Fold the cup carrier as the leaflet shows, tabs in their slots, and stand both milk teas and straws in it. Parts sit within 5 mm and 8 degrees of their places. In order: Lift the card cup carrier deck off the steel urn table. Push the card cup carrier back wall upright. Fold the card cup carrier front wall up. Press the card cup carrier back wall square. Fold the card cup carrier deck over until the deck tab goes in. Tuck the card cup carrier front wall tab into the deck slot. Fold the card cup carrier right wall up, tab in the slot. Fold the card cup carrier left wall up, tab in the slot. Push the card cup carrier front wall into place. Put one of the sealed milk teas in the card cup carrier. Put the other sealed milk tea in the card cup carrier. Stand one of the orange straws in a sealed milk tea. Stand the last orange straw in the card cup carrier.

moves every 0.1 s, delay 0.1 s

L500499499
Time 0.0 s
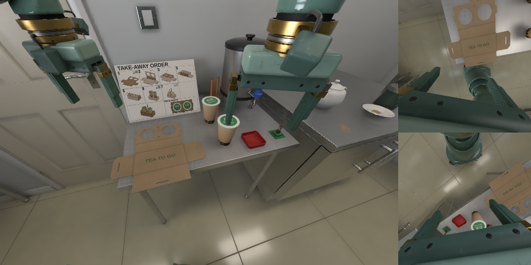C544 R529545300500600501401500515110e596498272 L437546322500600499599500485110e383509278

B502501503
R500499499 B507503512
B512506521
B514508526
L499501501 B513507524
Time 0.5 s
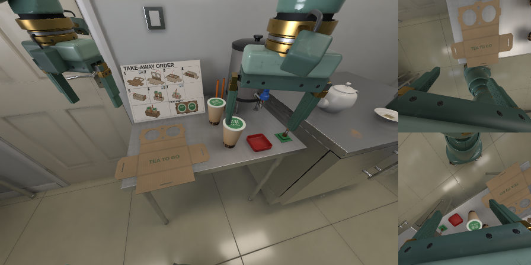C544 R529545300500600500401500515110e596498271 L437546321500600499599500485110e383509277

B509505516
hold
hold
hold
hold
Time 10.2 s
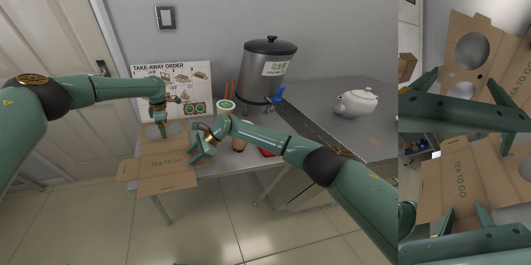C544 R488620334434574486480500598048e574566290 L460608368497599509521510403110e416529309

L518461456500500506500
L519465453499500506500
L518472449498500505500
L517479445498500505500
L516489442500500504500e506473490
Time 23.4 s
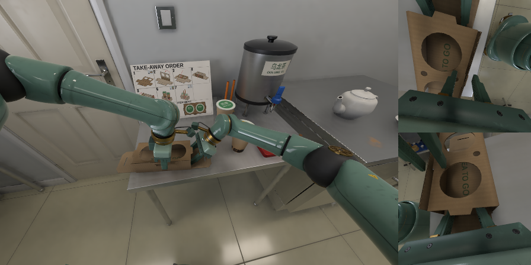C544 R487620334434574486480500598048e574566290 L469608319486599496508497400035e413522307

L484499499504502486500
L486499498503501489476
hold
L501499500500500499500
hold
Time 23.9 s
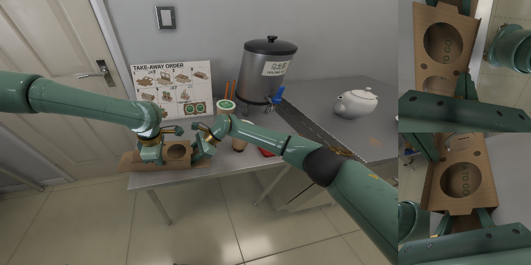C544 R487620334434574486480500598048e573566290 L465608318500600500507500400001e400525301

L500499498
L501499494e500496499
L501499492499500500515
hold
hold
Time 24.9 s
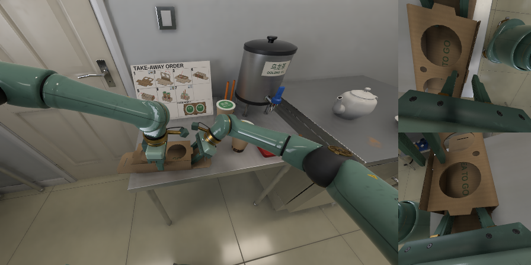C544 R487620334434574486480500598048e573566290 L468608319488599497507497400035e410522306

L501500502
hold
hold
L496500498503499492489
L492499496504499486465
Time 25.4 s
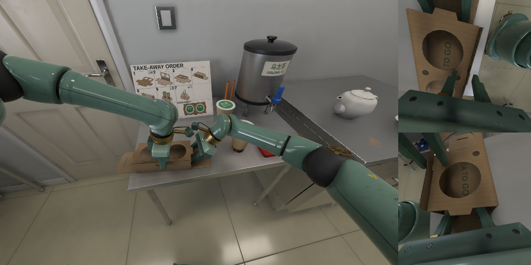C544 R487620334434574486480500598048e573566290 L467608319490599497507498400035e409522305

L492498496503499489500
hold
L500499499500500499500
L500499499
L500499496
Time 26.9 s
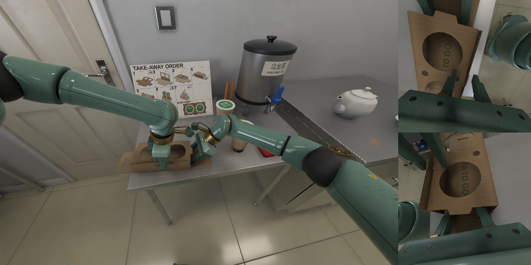C544 R487620334434574486480500598048e573567290 L469608319486599496508497400035e412522307

hold
L494500499502501492489
L488499498504501486500
L489499498503501489473
L496499499501500496500
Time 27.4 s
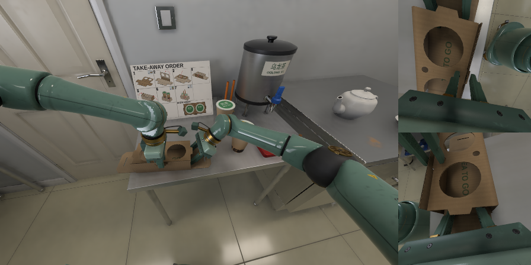C544 R488620334434574486480500598048e574566290 L466608318500600500506500400002e401525302

hold
hold
L501500498
L501500494
L501500493499500499515
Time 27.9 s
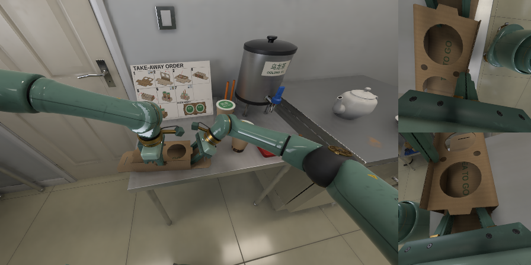C544 R487620334434574486480500598048e573566290 L466608318500600501507501400001e400525301

L500500494
hold
hold
L503500503498500504519
L509501507497500512500
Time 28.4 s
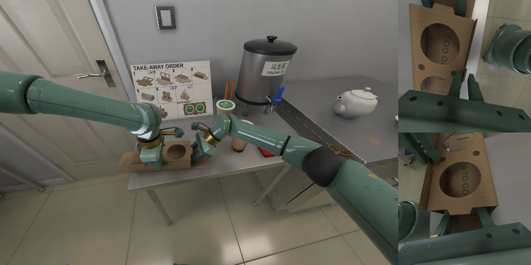C544 R487620334434574486480500598048e574566290 L466608317499600499507499400035e402525302

L511501508497500513500
L507500505498500507500
hold
hold
hold
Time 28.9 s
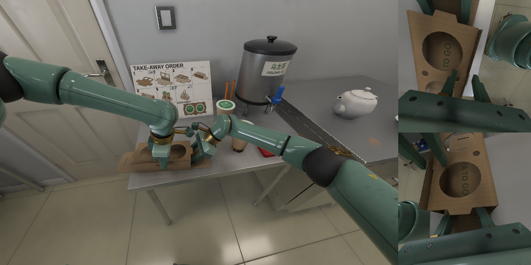C544 R487620334434574486480500598048e574566290 L469608319487599496507497400035e412522307

R500500500 L498502500509501499490
R500497500500502499489 L496502500518501497500
R499497502501507499500 L495501498522502495500
R497498503501512500500 L494502498523502495500
R497501503500510500500 L494502499522502495500
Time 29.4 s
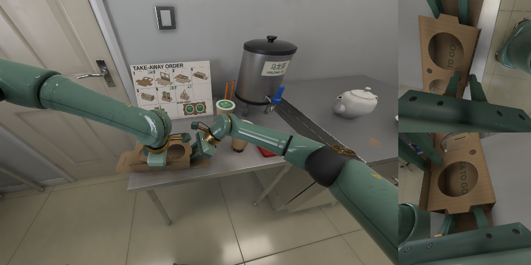C544 R487619335434574493489500599037e576566290 L467608319493597525505526403025e406521304

R499502502 L494503499520501496500e488517498
R499503501 L495504499513500498500e491518500
R500504500 L497506499
R500504499
R500506499 L500501499500500500483
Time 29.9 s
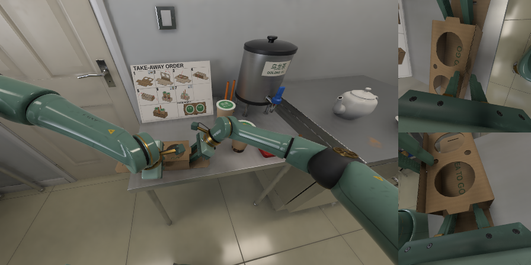C544 R487620336433574495493500600037e576567289 L466610319497590543506544410025e403527304

hold
R500506499
L500500500
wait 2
L500500500500501500490
hold
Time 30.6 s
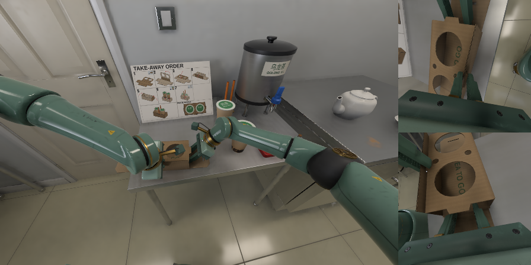C544 R486620336433574495493500600037e576567289 L466609319497590544506544410012e403527304

hold
L500501500498500501500
hold
hold
hold
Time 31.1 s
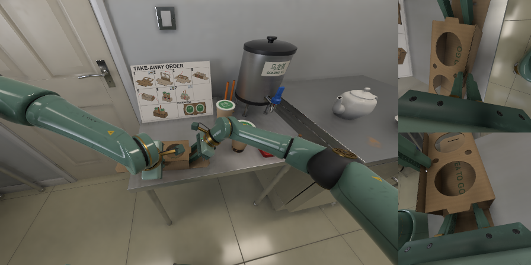C544 R486620336433574495493500600037e576567290 L466609319498590545506545411010e403527304

hold
hold
L500501500
hold
hold
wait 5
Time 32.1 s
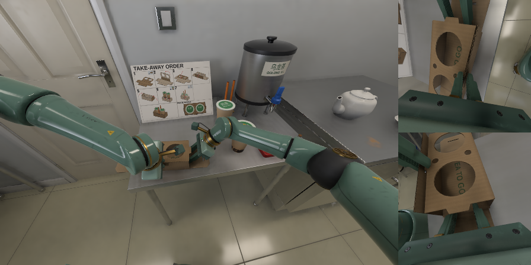C544 R486620336433574495493500600037e576567290 L466609319497590544506545411010e403527304

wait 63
L500501502
L500501503
L500501503
L500501503
L500501503
hold
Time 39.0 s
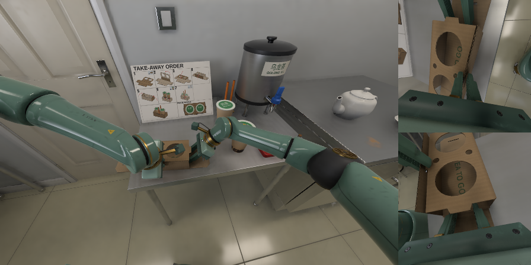C544 R486620336433574495493500600037e576567290 L466609320498590544506544411010e403527304

hold
L500501501
hold
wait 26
R500507499500499493500
R499507499500499488500
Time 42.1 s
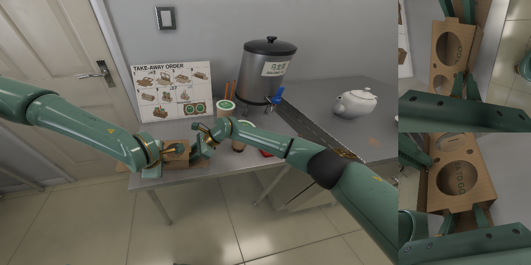C544 R486620336433574495493500600037e575566290 L466609320497590544506544411010e403527303

R499507499500499485500
R500507499500500484500
R500506500500500484500
R500506500500500486500
R500505500500499491500
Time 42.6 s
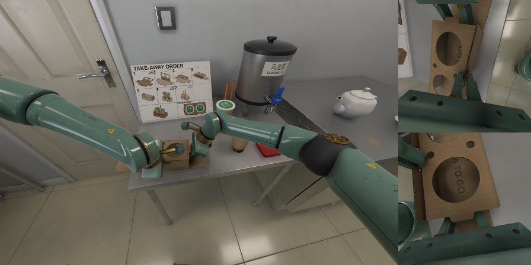C544 R486621336455589496493501600037e566557294 L466609320497590544506544411010e403527304

L500501501499500500510
L500501501499500500506
hold
hold
L499500501498500500500
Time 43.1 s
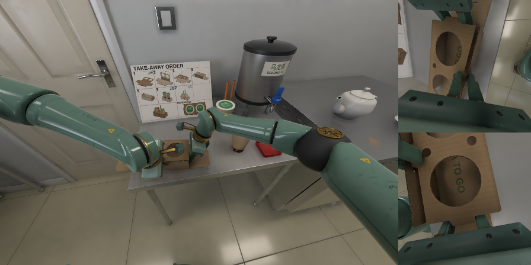C544 R486621336459591496492501600037e565556294 L466609320497590544506544410016e403527303

L497500501491500500500
L495500501483501500500
L495499501479501499500
L497498500479500498500
L497497500479500498500
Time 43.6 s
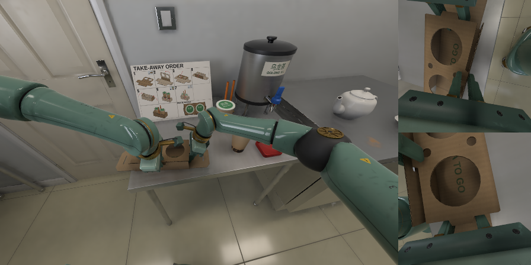C544 R486621336459591496492501600037e565556294 L464609320498598521505521402016e399525301

L498497501481500499500
R501505499 L499498501488500499500
hold
hold
hold
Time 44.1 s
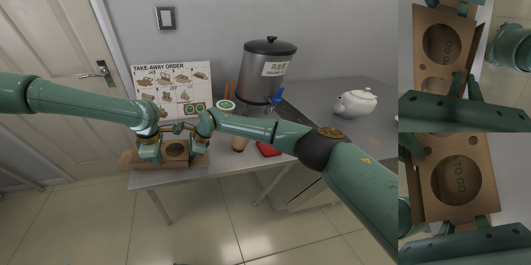C544 R486621336459591496492501600037e565556294 L464608320500600500505500400016e399526301

R501506499 L498502503497501500517
L497503505494503500500
hold
L499501503498501500495
L500501502497500500500
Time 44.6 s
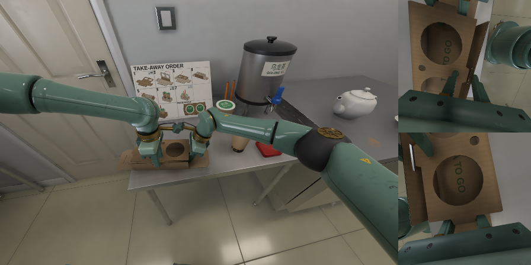C544 R486621336459591496492501600037e565556294 L463608321500600494503494400031e399527301

L500501503496500500495
L500500504496500500500
L500500504496500500500
L499501504496500500500
L500501504495500500500
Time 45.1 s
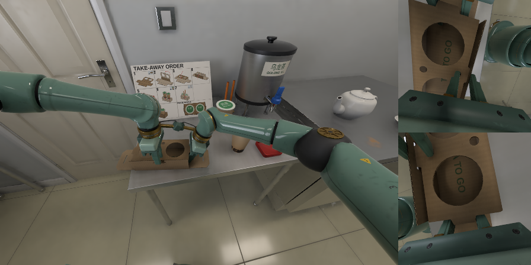C544 R486621336459591496492501600037e565556294 L463608322501599487502487401023e401527302

L500501503497500500497
R500507499500500499500 L500501503499500500495
hold
hold
hold
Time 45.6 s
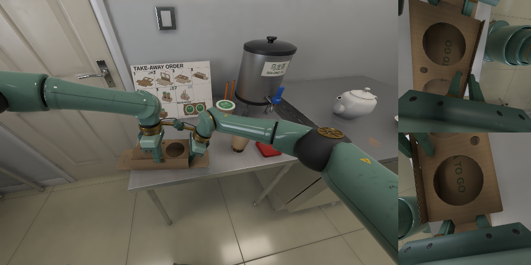C544 R486621336459591497493500600038e565556294 L463608323501599483502483401018e401528303

L500502499503500500514
L500502496509500501500
L499503495510500501500
L500502495506500500500
hold
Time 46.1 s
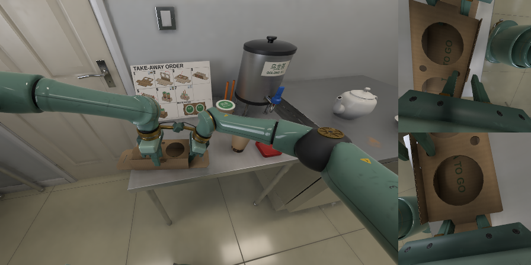C544 R486621336459591497493500600038e565556294 L463608321500600494502494400033e399527301

L500500500
hold
hold
hold
R502500499500502504514 L500499500500500500494
R504494500500505510500 L502497500500500501488
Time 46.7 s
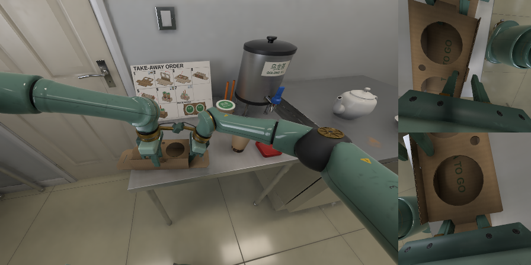C544 R486621336459591497493500600038e567556294 L463608321500600494502494400032e399527301

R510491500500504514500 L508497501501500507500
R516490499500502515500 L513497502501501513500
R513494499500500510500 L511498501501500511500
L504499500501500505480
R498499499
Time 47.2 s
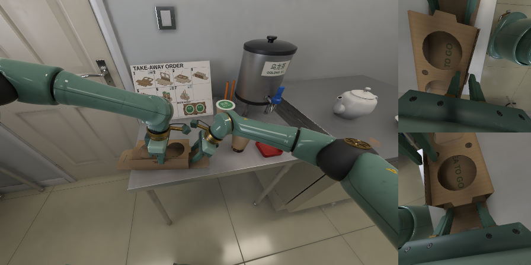C544 R491617336441581499498499600052e578561290 L466607322486599496503496400006e410522306

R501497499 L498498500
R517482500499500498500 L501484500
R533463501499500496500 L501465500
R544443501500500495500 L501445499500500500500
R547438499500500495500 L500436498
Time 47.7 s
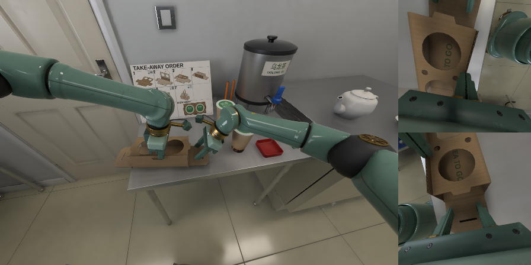C544 R500607336445583498497500600052e588551289 L466598322487599496503496400004e409515302

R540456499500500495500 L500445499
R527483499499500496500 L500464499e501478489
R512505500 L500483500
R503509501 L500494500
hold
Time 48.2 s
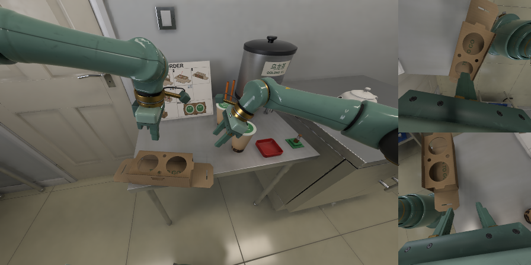C544 R515595336450587499498500600052e595544287 L466578322486599496503496400000e408505298

hold
L500501498500500500524
L501511490500502500500
L502523480500503500500
L503533472500504500500
